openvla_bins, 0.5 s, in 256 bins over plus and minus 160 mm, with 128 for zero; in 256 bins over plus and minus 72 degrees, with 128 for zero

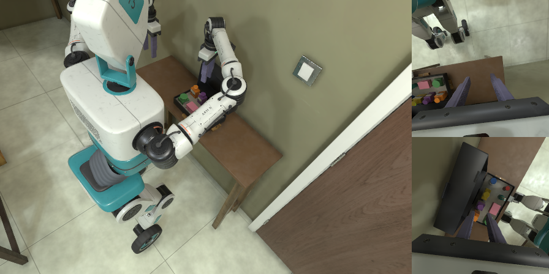R 2 -281 1162, -14 57 81, -54 64 -54, 35. L -274 -422 1216, -14 57 81, -64 -68 37, 60. Base. Camera 980, 14 -57 -81

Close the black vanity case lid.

130 121 118 128 128 128 121 128 128 128 128 128 128 119 128 128 128
